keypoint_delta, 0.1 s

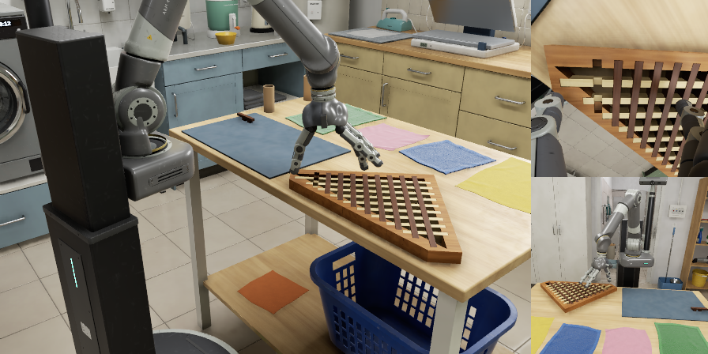R 152 533 1233, 10 100 -2, 99 -10 -13, 152, tips 0 -90 177, 30 121 161, 0 90 178, -30 124 158. Base. Camera 612, -1 42 91, 100 2 0

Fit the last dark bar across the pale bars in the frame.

R498499507504499502494500496t500505499i500504496m500492500r500501499 B500500500
